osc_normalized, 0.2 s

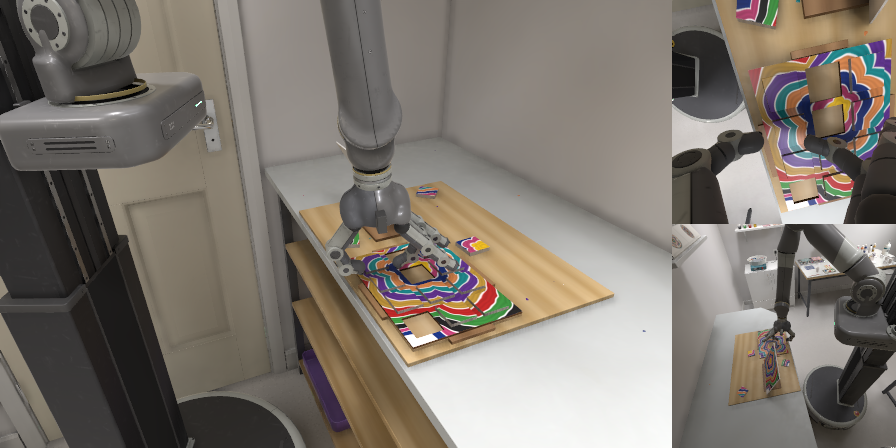R 469 -2 910, 6 10 -99, 99 15 7, 48, tips 0 -37 158, 30 125 157, 0 35 160, -30 121 160. Base. Camera 444 -673 1369, -6 87 -48, 100 5 -4

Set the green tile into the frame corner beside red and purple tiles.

[-0.138, 0.074, -0.001, -0.034, -0.024, 0.548, 0.36, 0.000, 0.000, 0.000, 0.000, 0.000, 0.000, 0.000, 0.000, 0.000, 0.000, 0.007, -0.003, 0.000, 0.000, 0.000]
